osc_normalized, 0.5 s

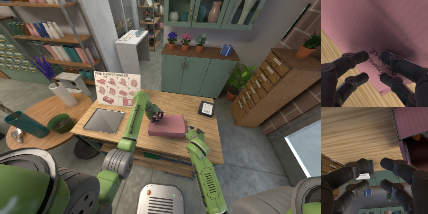R 458 -181 139, 71 -19 -68, 32 94 7, 16, tips 18 -16 146, 18 16 147, -18 16 147, -18 -17 147. L 547 67 139, 20 -31 -93, -65 67 -36, 16, tips 19 15 146, 18 -16 146, -18 -17 146, -18 16 147. Base. Camera 108 7 773, 65 6 -76, 9 -100 0

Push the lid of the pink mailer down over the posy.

[-0.049, -0.015, 0.015, 0.310, 0.107, -0.378, 0.74, 0.000, 0.000, 0.000, 0.000, 0.000, 0.000, 0.000, 0.000, 0.000, 0.000, 0.000, 0.000, -0.071, 0.003, -0.197, 0.000, 0.000, 0.000, 0.68, -0.009, 0.007, 0.004, 0.000, 0.000, 0.000, 0.000, 0.000, 0.000, 0.000, 0.000, 0.000, 0.000, 0.000, 0.000]
